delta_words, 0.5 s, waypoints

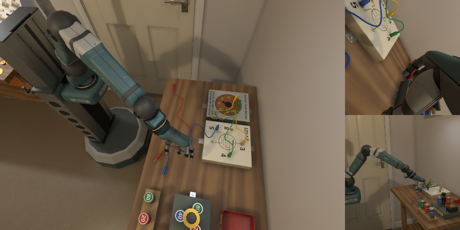R -8 652 215, -3 92 -39, 96 -8 -27, 54, tips 15 0 124, 15 93 125, 7 44 74. Base. Camera 1556, -5 85 52, 100 5 0

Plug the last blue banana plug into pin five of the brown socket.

R left 58 down 70 near 58 tipaway 10 cw 16 tipright 1 close 1t500500500i500500501m500500500 B500500500
